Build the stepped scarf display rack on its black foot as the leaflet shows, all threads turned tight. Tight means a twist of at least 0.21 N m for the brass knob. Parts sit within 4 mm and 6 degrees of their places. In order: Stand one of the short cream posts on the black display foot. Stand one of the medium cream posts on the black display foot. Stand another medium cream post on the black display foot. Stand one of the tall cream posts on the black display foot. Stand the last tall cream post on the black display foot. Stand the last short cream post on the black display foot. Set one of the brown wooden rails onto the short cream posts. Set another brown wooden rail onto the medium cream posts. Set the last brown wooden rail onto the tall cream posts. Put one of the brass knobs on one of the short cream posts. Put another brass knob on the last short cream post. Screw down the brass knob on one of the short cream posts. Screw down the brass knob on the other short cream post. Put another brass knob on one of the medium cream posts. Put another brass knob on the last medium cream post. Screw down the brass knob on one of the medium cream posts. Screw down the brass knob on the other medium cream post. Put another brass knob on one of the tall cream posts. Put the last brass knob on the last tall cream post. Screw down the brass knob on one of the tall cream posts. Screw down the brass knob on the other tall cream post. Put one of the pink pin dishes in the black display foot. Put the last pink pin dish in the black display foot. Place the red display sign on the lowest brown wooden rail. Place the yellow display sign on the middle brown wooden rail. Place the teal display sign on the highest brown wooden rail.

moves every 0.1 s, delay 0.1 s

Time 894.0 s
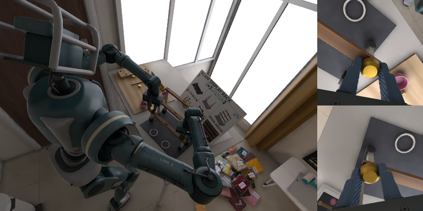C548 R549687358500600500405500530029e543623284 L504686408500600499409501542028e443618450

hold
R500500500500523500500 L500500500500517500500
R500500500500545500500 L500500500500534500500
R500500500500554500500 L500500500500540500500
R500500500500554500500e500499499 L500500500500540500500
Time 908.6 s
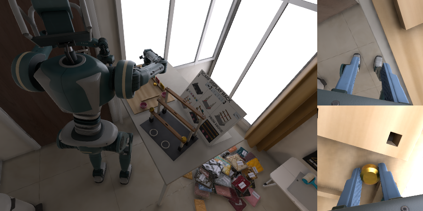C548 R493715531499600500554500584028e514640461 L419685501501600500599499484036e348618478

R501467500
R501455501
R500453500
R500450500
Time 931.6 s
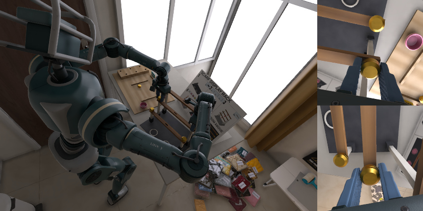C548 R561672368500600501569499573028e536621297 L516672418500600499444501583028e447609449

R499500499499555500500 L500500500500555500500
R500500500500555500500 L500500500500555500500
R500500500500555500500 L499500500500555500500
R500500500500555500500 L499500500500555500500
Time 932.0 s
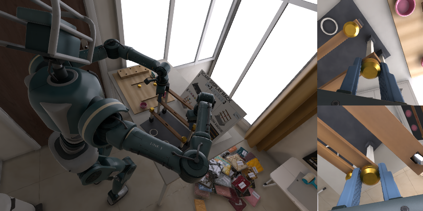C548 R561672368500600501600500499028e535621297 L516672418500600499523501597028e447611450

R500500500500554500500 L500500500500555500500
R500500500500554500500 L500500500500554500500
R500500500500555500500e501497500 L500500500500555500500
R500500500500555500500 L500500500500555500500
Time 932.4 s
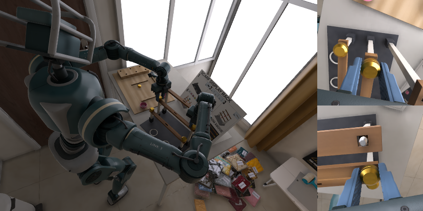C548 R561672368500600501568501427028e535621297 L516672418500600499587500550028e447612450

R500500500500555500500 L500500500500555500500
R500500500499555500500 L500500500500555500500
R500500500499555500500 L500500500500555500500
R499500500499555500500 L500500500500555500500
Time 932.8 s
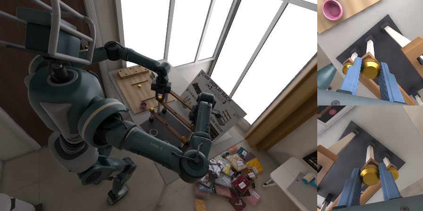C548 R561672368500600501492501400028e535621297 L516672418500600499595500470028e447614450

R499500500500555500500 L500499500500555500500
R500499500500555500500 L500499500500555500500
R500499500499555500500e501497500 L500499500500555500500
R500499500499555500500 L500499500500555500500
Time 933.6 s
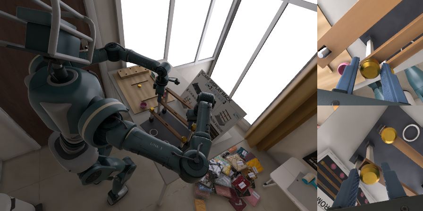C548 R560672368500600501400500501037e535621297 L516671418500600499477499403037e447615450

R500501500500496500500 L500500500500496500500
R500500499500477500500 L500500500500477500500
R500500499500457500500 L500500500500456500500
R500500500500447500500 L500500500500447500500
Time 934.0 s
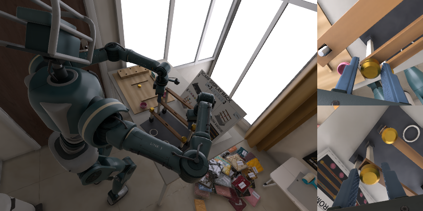C548 R561672368500600501401500489037e535621297 L515671418500600499489499401036e447615450

R500500500500445500500 L500500500500445500500
R500500500500445500500e501498501 L500500500500445500500
R500500500500445500500 L500500500500445500500
R500499500500445500500 L500500500500445500500
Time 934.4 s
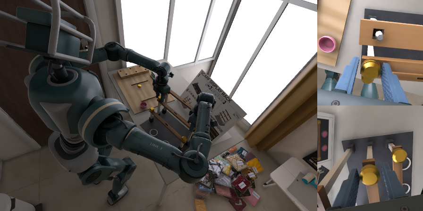C548 R561672368500600501439501421037e535621297 L515671418500600499564499423036e447614450

R500500500500445501500 L500500500500445501500
R500500500500445501500 L500500500500446501500
R500500500500445500500 L500500500500445500500e501494499
R500500500500445500500 L500500500500445500500
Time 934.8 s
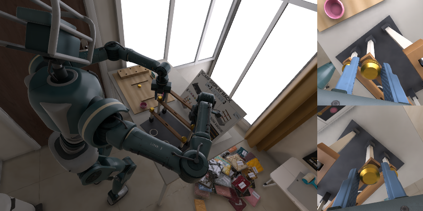C548 R561672368499600501517501401037e535621297 L515671418499600499600500494036e447614450

R500500500500445500500 L500500500500445500500
R500500500500445500500e501497500 L500500500500445500500
R500500500500445500500 L500500500500445500500
R500500500500445500500 L500500500500445500500
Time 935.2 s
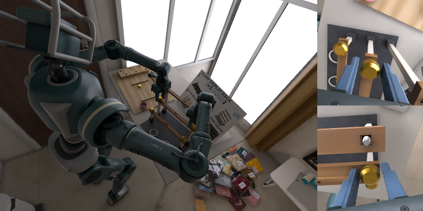C548 R561672368500600501584501445037e535621297 L516672418500600499572501569036e447612450

R500500500500445500500 L500500500500445500500
R500500500500445500500 L500500500500445501500
R500500500500446500500 L500499500500445501500
R500500500500445501500 L500500500501445500500
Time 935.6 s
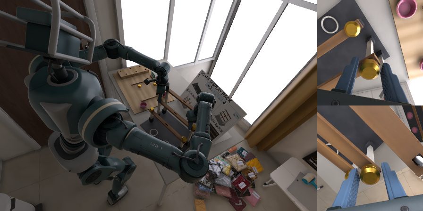C548 R561672368500600501597500524037e535621297 L515672418500600498498502600036e447610450

R500500500500444501500e501497500 L500500501501445500500
R500500500500445500500 L500500500500445500500
R500500500500445500500 L500500500500445500500
R500500500500445500500 L500500500500445500500
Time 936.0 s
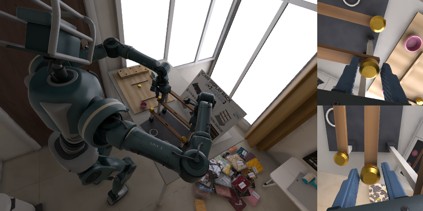C548 R561672368500600501549500587037e536620297 L516671418500600499425501567036e447608449

R500500500501445500500 L500500500500445500500
R500500500501445500500 L500500500500445501500
R500500500500445500500 L500500500500445501500e500491496
R500500500500445500500 L500499500500445500500
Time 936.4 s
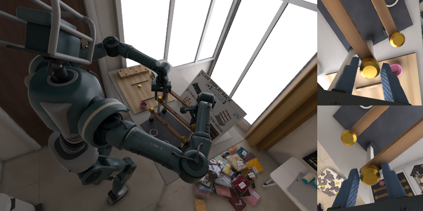C548 R560672368500600501469499595037e535621297 L515672418500600499400500491036e447606448

R500500500500449500500 L500500500500449500500
R500500500500468500500 L500500500500468500500
L500500500500488500500
R500500500500498500500
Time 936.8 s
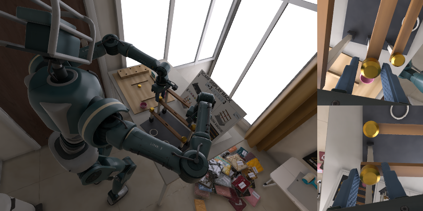C548 R561672368500600501416500554037e535621297 L516672418500600499429499430036e447603447

R500500500500500500463 L500500500500500500464
hold
hold
hold
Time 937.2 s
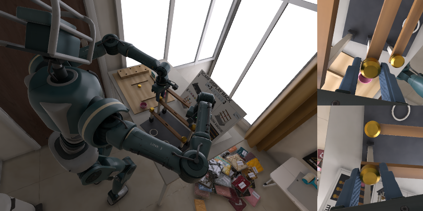C548 R561672368500600501415500552029e535621297 L515671418500600499430499428028e447603447

hold
hold
R500500500500523500500e501496500 L500500500500523500500
R500500500500546500500 L500500500500546500500
R500500500500554500500 L500500500499555500500
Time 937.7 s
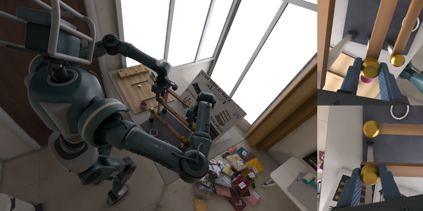C548 R561672368500600501423499563028e536621297 L516671418500600499421500438028e447604447

R500500500500554500500 L500500500500555500500
R500500500500555500500 L500500500500555500500
R500500500500555500500 L500500500500555500500
R500500500499555500500 L499500500500555500500
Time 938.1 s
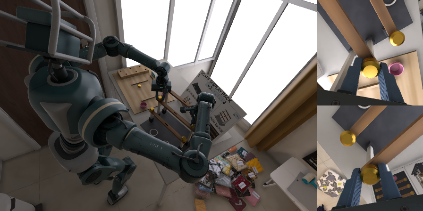C548 R561672368500600501493499600028e535621297 L516671418500600499401500515028e447606449

R500500500499555500500 L499500500500555500500
R500500500500555500500e501497500 L499500500500554500500
R500500499500555500500 L500500500500555500500
R500500500499555500500 L500500500500555500500
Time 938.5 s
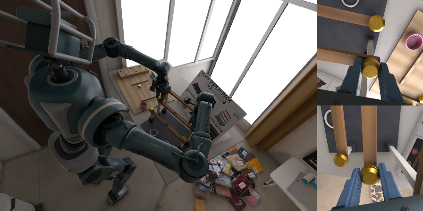C548 R561672368500600501568499573028e535621297 L516671418501600499443501582028e447609449

R500500500499555500500 L500500500500555500500
R499500500499555500500 L500500500500555500500
R499500499500555500500 L499500500500555500500
R500500500500555500500 L499500500500555500500
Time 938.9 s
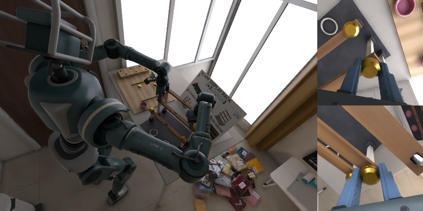C548 R561672368500600501600500499028e535621297 L516672418500600499523501597028e447611450

R500500500500555500500e501497500 L500500500500555500500
R500500500500555500500 L500500500500555500500
R500500500500555500500 L500500500500555500500
R500500500500555500500 L500500500500555500500
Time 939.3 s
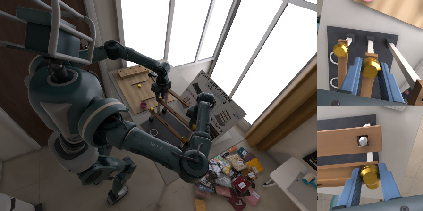C548 R561672368500600501567501426028e535620297 L516672418500600499587500550028e447612450

R500500500500555500500 L500500500500555500500
R500500500500555500500 L500500500500555500500
R500500500499555500500 L500500500500555500500
R500499500499555500500 L500500500500555500500
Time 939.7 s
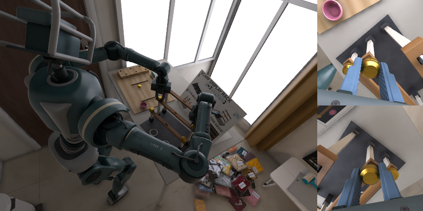C548 R561672368500600501492501400028e535621297 L516672418500600499595500470028e447613450

R499499500500555500500e501496500 L500500500500554500500
R499499500500555500500 L500500500500555500500
R500499500500555500500 L500500500500555500500
R500500500500555500500 L500500500500555500500
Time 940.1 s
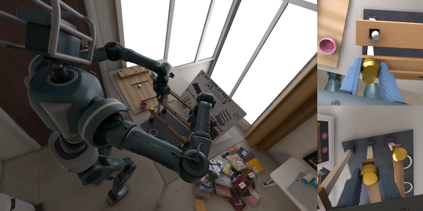C548 R561672368500600501421501438028e535620297 L516672418500600499543499410028e447614450

R500500500500551500510 L500500500500551500510
R500499500500532500508 L500500500500532500509
L500500500500512500500
hold
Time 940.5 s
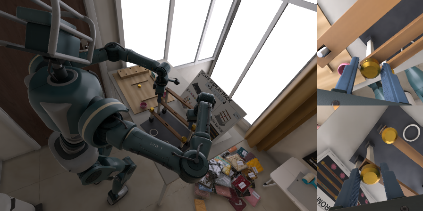C548 R561672368500600501400500502036e535621297 L516672418500600499477499403037e447615450

R500501500500496500500 L500500500500496500500
R500501500500478500500 L500500500500477500500
R500500500500459500500 L500500500500457500500
R500499500500449500500 L500499500500447500500
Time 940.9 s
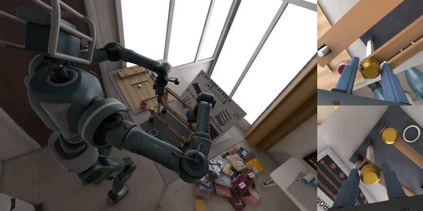C548 R561672368500600501401500489036e535621297 L516672418500600499489499401037e447615450

R500500500500447500500 L500499500500445500500
R499500500500446500500e501497500 L500500500500445500500
R499500500500447501500 L500501500500445500500
R500500500500447500500 L500500500500445500500
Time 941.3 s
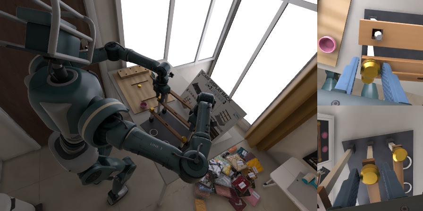C548 R561672368500600501437501423036e535621297 L516671418500600499564499423037e447614450

R500501500500447500500 L500500500500445500500
R500500500500447500500 L500500500499445500500
R501500500500447500500 L500500500499445500500
R500500500500447500500 L500500500500445501500
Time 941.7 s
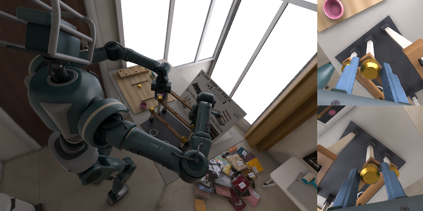C548 R560672368500600501510501401036e535621297 L516672418500600499600500494037e447614450

R500500500500447500500e500497500 L500500500500445501500e499493499
R500500500500447500500 L500500500501445500500
R500499500500447500500 L500499501501445500500
R500500499500447500500 L499500500500445500500
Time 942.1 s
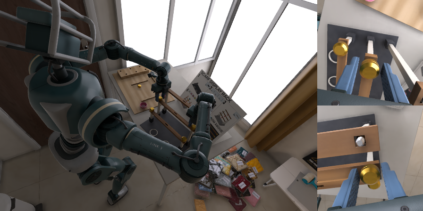C548 R561672368500600501579501438036e535620297 L516671418500600499572501570037e447611450

R500500500500447500500 L500500500500445500500
R500500500500448500500 L500500500500446500500
R500500500500447500500 L500500500500445500500
R500500500500447500500 L500500500500445500500
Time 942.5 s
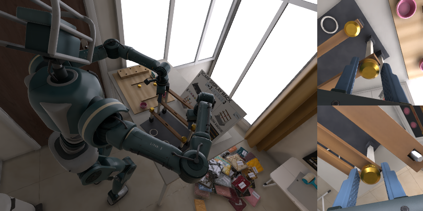C548 R560672368500600501599500512036e535621297 L515671418500600499498501600037e447610450

R500500500500447500500e501497500 L500500500500445500500
R500500500500447500500 L500500500500445501500
R501500500500447500500 L500500500500445501500
R500501500500447500500 L500500500500445500500
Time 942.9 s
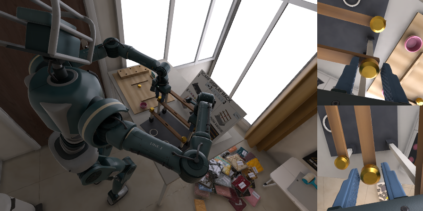C548 R561672368500600501561499579036e535620297 L515672418500600499425501566037e447608449

R500500500500447500500 L500500500500445500500
R500499500500447500500 L500499501500445500500
R500500500500447500500 L500499500500445500500
R500500500500447500500e501497500 L500500500500445501500
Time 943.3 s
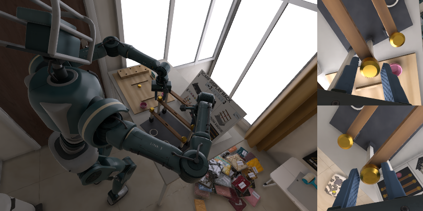C548 R561672368500600501486499599036e535621297 L515672418500600499400500490037e447606449

R500500500500451500500 L500501500500449501500
R500500500500469500500 L500500500500468500500
hold
hold
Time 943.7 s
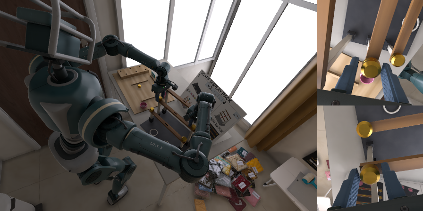C548 R561672368500600501428500569036e536620297 L516672418500600499429499429037e447604448

R500500500500500500464 L500500500500500500463
hold
hold
hold
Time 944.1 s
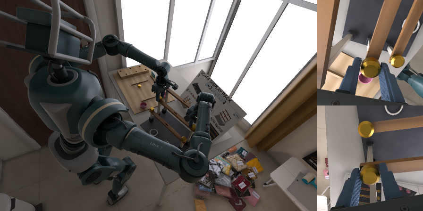C548 R561672368500600501427500568029e536620297 L515671418500600499430499428028e447604448

hold
hold
R500500500500517500500 L500500500500523500500
R500500500500534500500 L500500500500545500500
R500500500500541500500 L500500500500553500500
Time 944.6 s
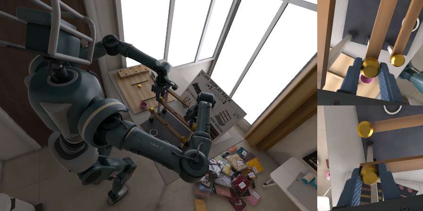C548 R561672368500600501434499575028e535621297 L515671418500600499421500438028e447604448

R500500500500541500500 L500500500500554500500
R500500500500541500500 L500500500500555500500
R500500500500541500500 L500500500500554500500
R500500500500540500500 L499500500500554500500
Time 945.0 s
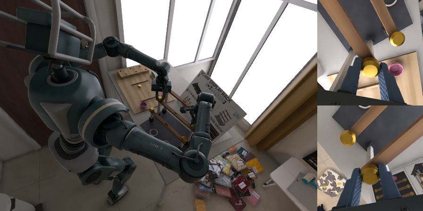C548 R561672368500600501489499599028e535621297 L516671418500600499401500514028e447607449

R500500500500541500500e501497500 L499500500500554500500
R500500500500541500500 L499500500500554500500
R500500500499541500500 L500500500500554500500
R500500500499540500500 L500500500500554500500
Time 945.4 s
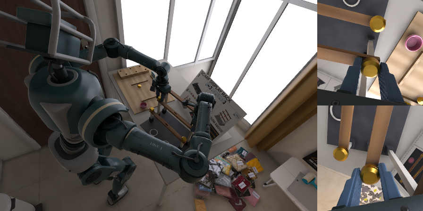C548 R561672368500600501548499588028e535620297 L516671418501600499441501581028e447609450

R500500500500540500500 L500500500500554500500
R500500500500541500500 L499500500500554500500
R500500500499541500500 L499500500500554500500
R500500500499541500500 L500500500500554500500
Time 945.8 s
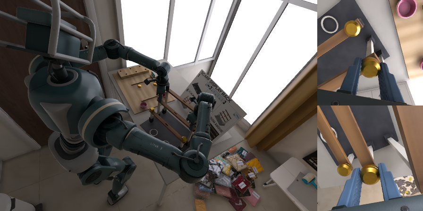C548 R561672368500600501590500544028e535621297 L516671418500600499518501598028e447611450

R499500500500541500500 L500500500500554500500
R499500500500541500500 L500500500500554500500
R500500500500540500500e501496500 L500500500500554500500
R500500500500541500500 L500500500500555500500
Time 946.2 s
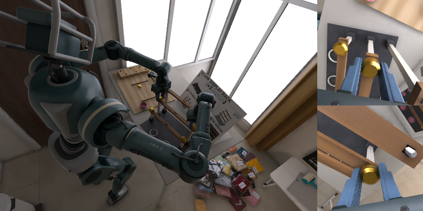C548 R561672368500600501599500485028e535621297 L516671418500600499584501555028e447613450

R500500500500541500500 L500500500500554500500
R500500500500540500500 L500500500500554500500
R500500500500538500510 L500500500500551500510
R500500500500524500509 L500500500500532500509
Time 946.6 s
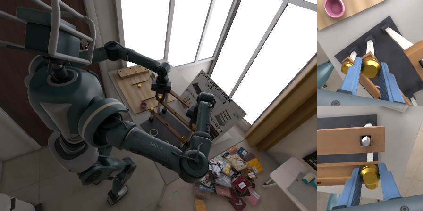C548 R561672368500600501572501431028e535621297 L516672418500600499597500477028e447614450

hold
R500500500499501500500
L500500500500497500500
R500500500500500500500 L500500500500484500500
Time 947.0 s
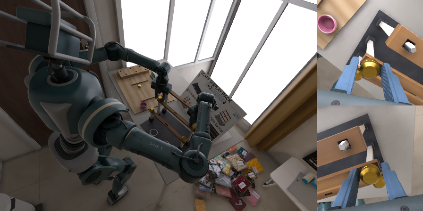C548 R561672368500600501556501417037e536621297 L516671418500600499587500451037e447614450

L500500500500469500500
L500500500500462500500
L500500500500460500500
L500500500500460500500
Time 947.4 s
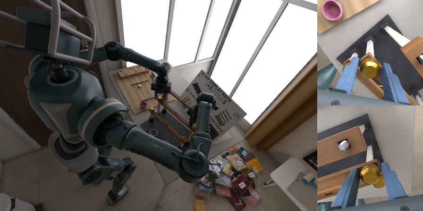C548 R561672368500600501556501417037e536621297 L516672418500600499599500487037e447614450

L500500500500464500500
L500500500500478500500
L500500500500492500500
hold
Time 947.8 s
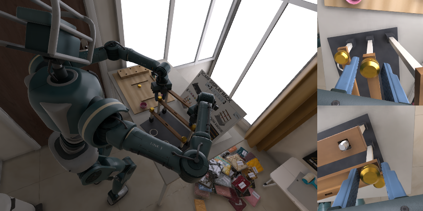C548 R561672368500600501556501417037e536621297 L516672418500600499594500535037e447613450

R500499500500500500463 L499500500500500500463
hold
R500500500
hold
